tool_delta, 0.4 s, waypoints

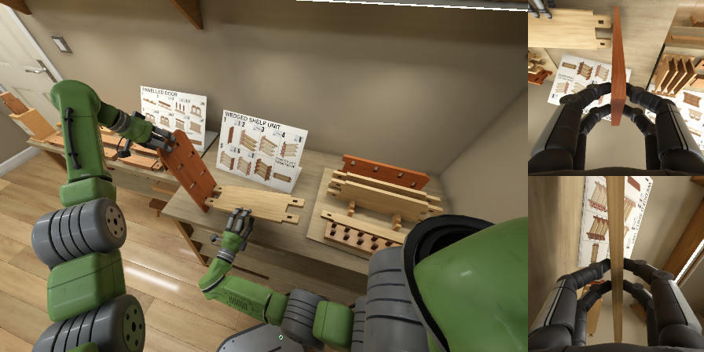R -68 659 401, 36 -12 93, -28 -96 -2, 9, tips 19 -12 145, 18 13 146, -18 13 146, -18 -12 145. L -328 434 529, 38 84 40, -91 24 35, 9, tips 18 14 146, 18 -11 146, -18 -12 145, -18 13 146. Base. Head -18 48. Camera 1546, 0 74 67, 100 0 0

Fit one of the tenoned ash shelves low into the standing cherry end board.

R508501501500500499491t500523488i500462474m500461474r500535479 L503501503500501500491t500474486i500536476m500538475r500461474 B500500500
